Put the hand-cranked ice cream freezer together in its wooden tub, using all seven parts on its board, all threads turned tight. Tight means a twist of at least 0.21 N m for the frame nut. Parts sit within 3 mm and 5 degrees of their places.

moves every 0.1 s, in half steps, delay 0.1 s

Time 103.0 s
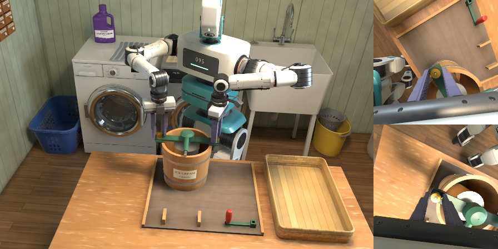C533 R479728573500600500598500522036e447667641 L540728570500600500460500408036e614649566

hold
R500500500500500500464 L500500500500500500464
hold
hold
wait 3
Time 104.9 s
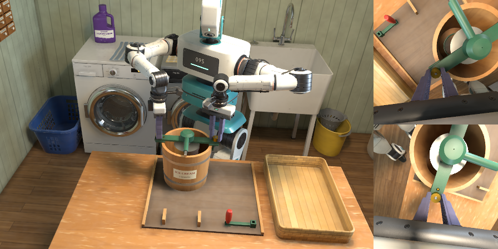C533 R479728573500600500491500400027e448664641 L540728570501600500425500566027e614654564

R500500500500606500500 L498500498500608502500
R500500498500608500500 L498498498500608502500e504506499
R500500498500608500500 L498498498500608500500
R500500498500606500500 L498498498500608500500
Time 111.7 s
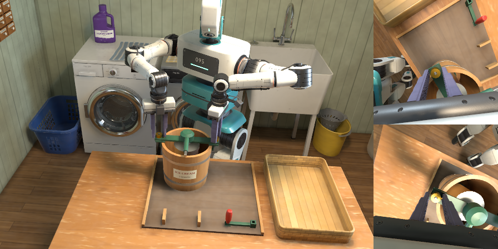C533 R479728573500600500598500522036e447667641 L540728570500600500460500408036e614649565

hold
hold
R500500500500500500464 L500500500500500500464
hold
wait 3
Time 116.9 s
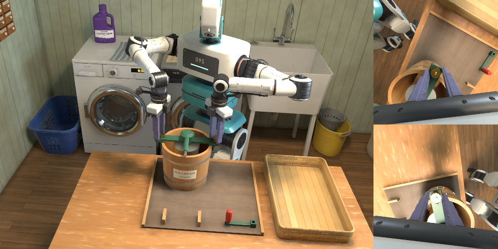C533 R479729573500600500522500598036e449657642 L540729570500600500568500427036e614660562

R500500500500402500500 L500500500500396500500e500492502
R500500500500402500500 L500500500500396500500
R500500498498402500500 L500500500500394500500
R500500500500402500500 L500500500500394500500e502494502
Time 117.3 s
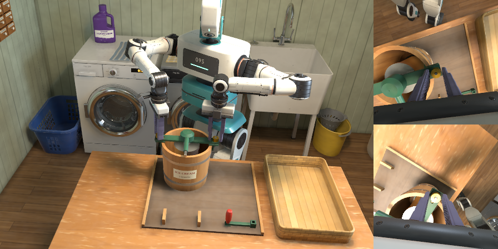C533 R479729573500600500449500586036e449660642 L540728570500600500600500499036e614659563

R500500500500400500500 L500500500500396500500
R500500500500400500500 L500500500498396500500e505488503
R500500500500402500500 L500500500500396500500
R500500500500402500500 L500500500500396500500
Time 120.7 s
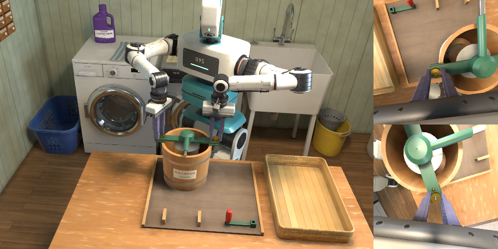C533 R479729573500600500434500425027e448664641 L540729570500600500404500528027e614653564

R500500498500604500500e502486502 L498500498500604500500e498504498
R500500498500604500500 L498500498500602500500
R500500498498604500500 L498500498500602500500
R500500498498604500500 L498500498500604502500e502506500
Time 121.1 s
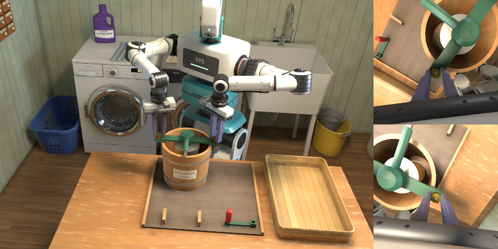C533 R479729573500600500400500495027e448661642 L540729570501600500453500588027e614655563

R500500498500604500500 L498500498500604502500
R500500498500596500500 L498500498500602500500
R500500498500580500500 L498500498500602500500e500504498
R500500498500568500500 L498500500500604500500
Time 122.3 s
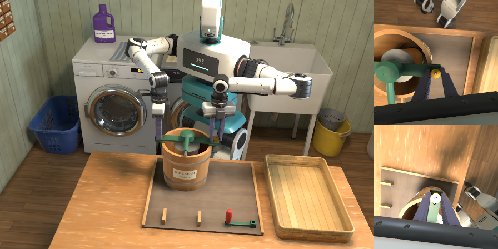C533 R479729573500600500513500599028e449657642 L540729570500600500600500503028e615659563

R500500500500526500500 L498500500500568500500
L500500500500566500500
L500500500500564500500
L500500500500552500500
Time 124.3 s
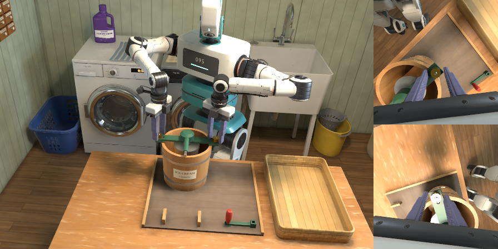C533 R479729573500600500549500587046e450656642 L540728570500600500580500439046e615660562

R486466514 L505462495e507484507
R477454534500498500500 L526454475498496502500e531492517
R473448555500496500500 L553460453498488502500e557510525
R471450572500496500500 L569484440501480506500
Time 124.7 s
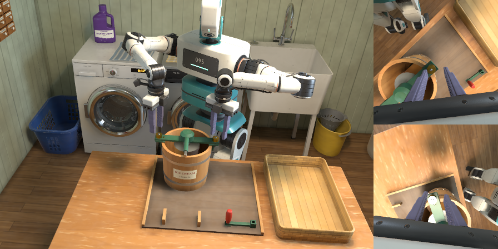C533 R474719581500600500548501588046e443650649 L546720564499600499582501443046e622660566

R473458583502494500500 L577510439501470508500
R474464589502492500500 L580530442502462510500
R472466592502494500500 L579542449502456514500
R474466591502494500500 L577550453501450516500
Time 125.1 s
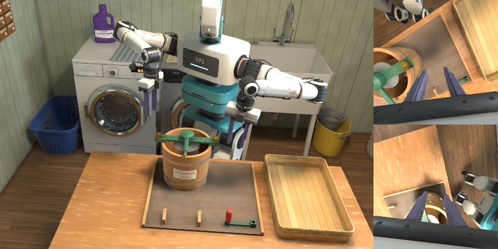C533 R468711600500600499544501590046e431645666 L563725551489599500594510468046e640671577

R479466593502494500500 L576554455501448516500
R477466593502494500500 L574558455503448516500
R477468593502494500500 L574558457503448516500e544544570
R477468593502494500500 L577556461505446515500e535546567
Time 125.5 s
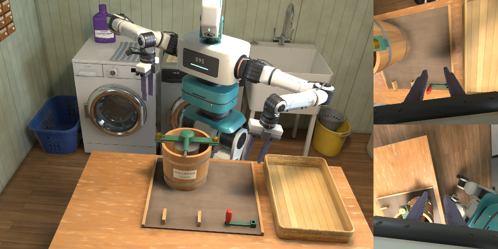C533 R463703620500600499539501592046e423643684 L580738541477597495597523508046e652682593

R477468593504494499500 L579552463507446517500
R474468591504494499500 L582550468509444521500
R472468590502494500500 L587546476511442520500
R472468586502496500500 L590540481514440522500e516528560
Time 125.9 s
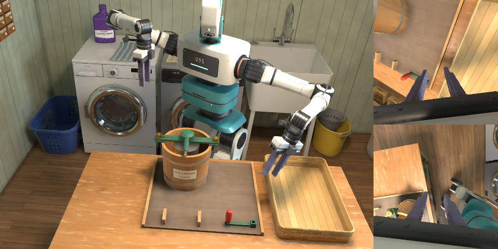C533 R458696641500600499535501594046e419644704 L599749534465593490580535550046e658689607

R474472579502496500500 L593534489518440525500e511530555
R481478560502496500500e501508557 L596528494523440527500e507530545
R488486538 L597524498523440527500e502526538
R493494519504498501500 L598520504525442528500e501520530
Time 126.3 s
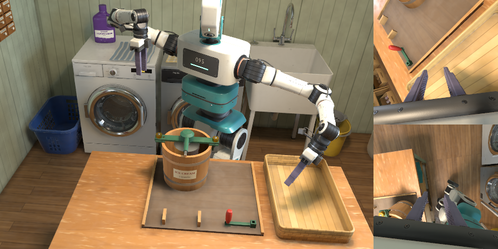C533 R453691654500600499533501594046e418647717 L620756533452586486539536585046e659696617

L599514510527442530500e501512520
L599512510528442532500e498512512
R500500500500500500500 L599512510528442532500e496512503
L597512508527444528500e497508492
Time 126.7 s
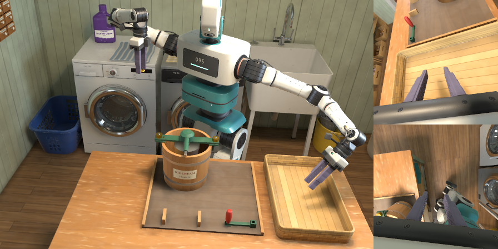C533 R453691655500600500532500595046e419647718 L643759535439576479490519598046e659699620

L588510506525448526500
L568508505517460519500
L545506503512474512500
L523504502507488505500
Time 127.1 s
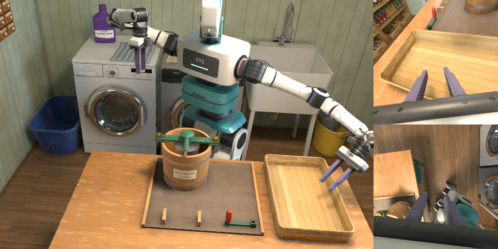C533 R453691655500600500532500595046e419647718 L658760537435569469459501591046e658699616

hold
hold
B500500499
L502500500 B500500492
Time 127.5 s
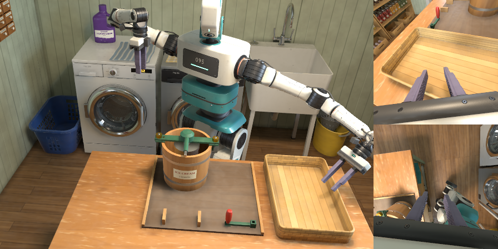C533 R453691655500600500533500595046e419647718 L659761537435570469457500591046e658699616

B500500479
L498500498 B500500465
L495500497 B500500452
R498500502 B500500442
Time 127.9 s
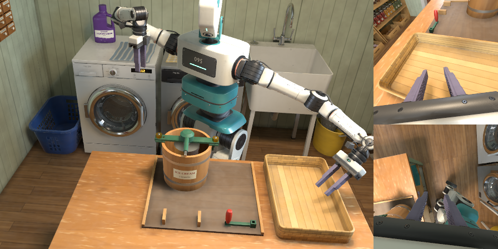C533 R451691665500600500542500591046e423647730 L644761526432570476467500594046e651699605

B500500435
B500500431
L500500500 B500500430
B500500433
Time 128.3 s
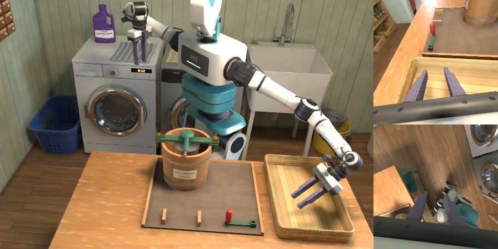C533 R450691685500600500560500580046e437647755 L609761508429570491488500599046e633699584

B500500440
B500500449
B500500460
B500500474
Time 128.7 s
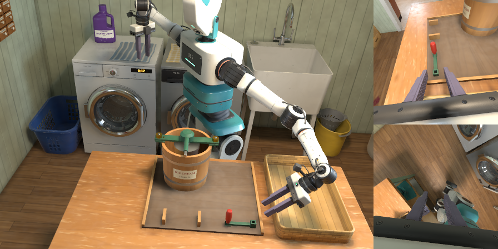C533 R452691700500600500572500569046e451647772 L580761500428570503504500600046e616699571

R500500497 L503500500 B500500489
L506500501
hold
hold
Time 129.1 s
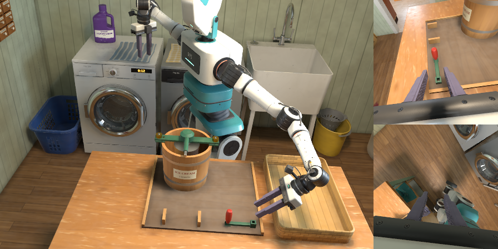C533 R453691702500600500574500568046e452647773 L578761500429570504506500600046e614699570

hold
L497518500500500500496
L494536499
L490552500
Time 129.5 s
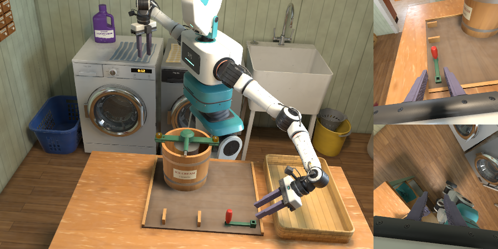C533 R453691702500600500574500568046e452647773 L577765500428570504506500600046e613701569

L488560501
L490556500
L493548501
L496540501
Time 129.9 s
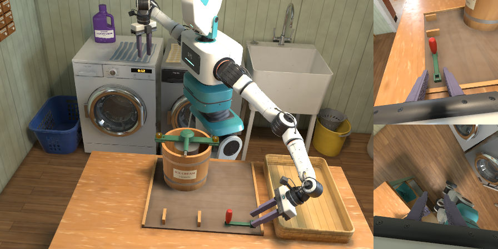C533 R453691702500600500574500568046e452647773 L574777500428569504506500600042e608706567

L497532500e476524488
L497516500e482520493
L498506501e496508498
hold
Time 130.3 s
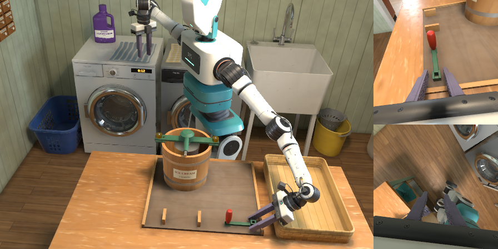C533 R453691702500600500574500568046e452647773 L574781500428569504506500600042e604709566

hold
hold
hold
L500498500500500500460
L500498500500500500460
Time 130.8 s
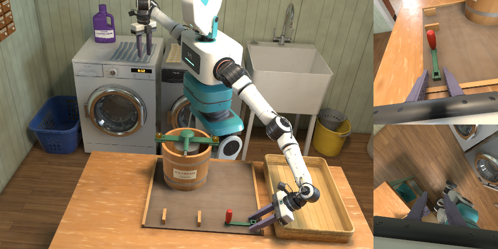C533 R453691702500600500574500568046e452647773 L574781500428570504506500600042e604709566

L500500500500500500460
L500500500500500500463
hold
hold
L494494502
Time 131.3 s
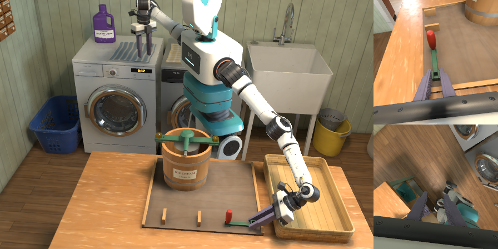C533 R453691702500600500574500568046e452647773 L574781500428570504506500600022e604709566

L482482506502500499500
L466464511514494495500
L449450516530484487500
L439440519543478477500
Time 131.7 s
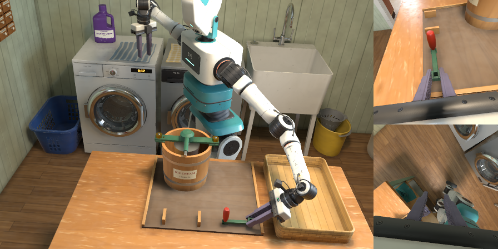C533 R453691702500600500574500568046e452647773 L569776502432573507502492600021e610706569

L433436524552474472500
L432436527555472470500
L431436525553470467500
L431436525550468464500e454450447
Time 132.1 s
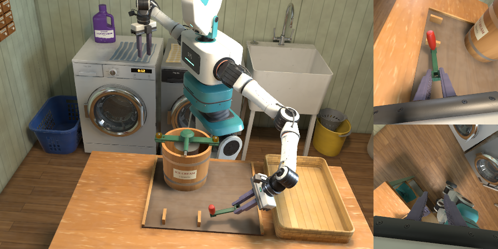C533 R453691702500600500574500568046e452647773 L554762507447581525476458588021e607692560

L431436525546468462500e444452447
L433436524542466460500e438446449
L431438525540466457500
L429442530537468453500
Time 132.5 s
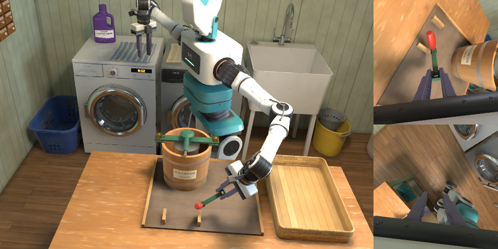C533 R453691702500600500574500568046e452647773 L539748512466584543441446560021e593681549

L429444535533468451500
L429450540529468450500
L429454542527470446500
L430458544525472448500
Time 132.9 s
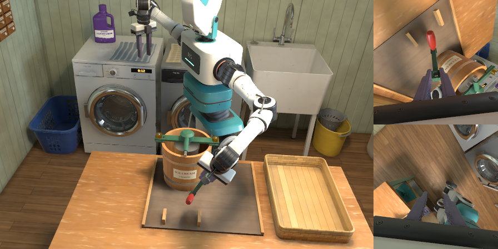C533 R453691702500600500574500568046e452647773 L523736521486581557412464530021e571672542

L433462544520474451500
L445468537515478458500e414480501
L460476526511484469500
L475484514508490484500
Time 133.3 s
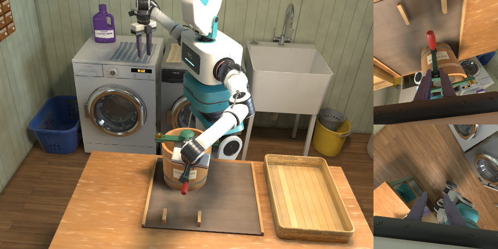C533 R453691702500600500574500568046e452647773 L509729529503573568401496509021e552668542

L492496506
hold
hold
hold
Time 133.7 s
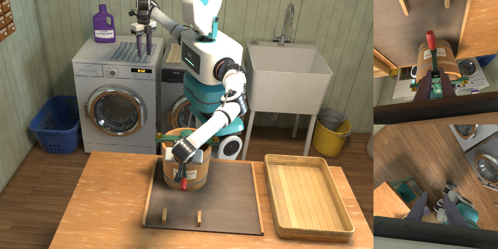C533 R453691702500600500574500568046e452647773 L507728531504571570400500506021e550668542

L502498506499500498500
L503496513
L502496516498498501500
L499498516
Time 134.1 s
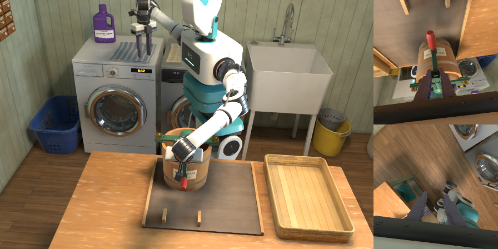C533 R453691702500600500574500568046e452647773 L507728533505572569400500506021e554667542

L502500519
L503498523
L502498526
L502498526
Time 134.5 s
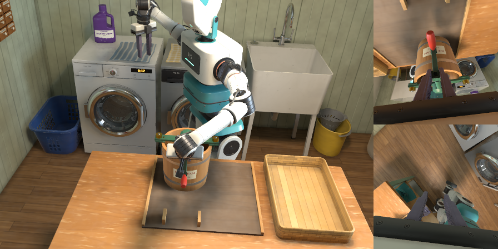C533 R453691702500600500574500568046e452647773 L508728536503573569400500505021e560667542

hold
L501498507
hold
hold
L502498506
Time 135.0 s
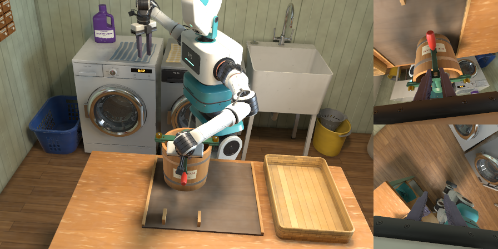C533 R453691702500600500574500568046e452647773 L508728539503573569400500505021e561667542

hold
L501498504
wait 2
L501500504502502499539
hold
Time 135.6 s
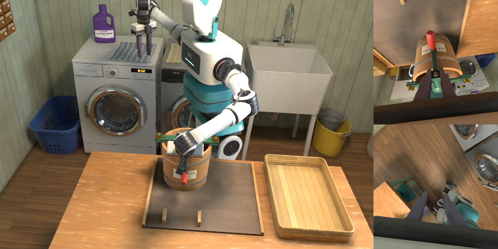C533 R453691702500600500574500568046e452647773 L508728539504572569400500506021e561667542

hold
hold
hold
hold
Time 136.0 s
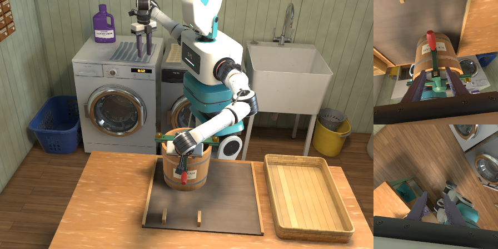C533 R453691702500600500574500568046e452647773 L508728540504572569400500506060e561667542

L500492497
L499478493
L499462493496500501500
L500446497490500500500
